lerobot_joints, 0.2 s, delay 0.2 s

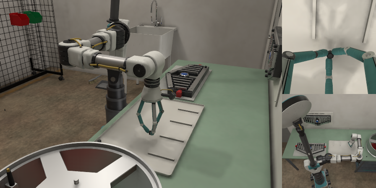R joints 91 111 -85 89 -89 90 -68, 292 -681 49, 0 0 -100, -69 -73 0, 11, tips 0 -9 198, 11 7 199, -12 7 199. Torso joints 266. Base. Camera 349 -1564 611, -10 91 -41, 99 11 0
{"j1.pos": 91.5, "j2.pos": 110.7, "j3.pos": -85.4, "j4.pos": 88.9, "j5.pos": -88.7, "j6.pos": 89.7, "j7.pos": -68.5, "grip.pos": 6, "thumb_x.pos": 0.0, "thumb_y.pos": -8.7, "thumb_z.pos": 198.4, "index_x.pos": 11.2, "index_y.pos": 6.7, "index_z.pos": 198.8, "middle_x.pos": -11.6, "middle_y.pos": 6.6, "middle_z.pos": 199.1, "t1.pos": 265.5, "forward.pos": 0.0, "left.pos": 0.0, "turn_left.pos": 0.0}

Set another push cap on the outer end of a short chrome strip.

{"j1.pos": 91.1, "j2.pos": 107.5, "j3.pos": -84.0, "j4.pos": 109.6, "j5.pos": -88.5, "j6.pos": 90.2, "j7.pos": -42.1, "grip.pos": 0, "thumb_x.pos": 0.0, "thumb_y.pos": 0.4, "thumb_z.pos": 195.5, "index_x.pos": -2.0, "index_y.pos": -1.0, "index_z.pos": 193.6, "middle_x.pos": 1.7, "middle_y.pos": -1.0, "middle_z.pos": 193.7, "t1.pos": 264.9, "forward.pos": 0.1, "left.pos": -0.1, "turn_left.pos": 0.0}
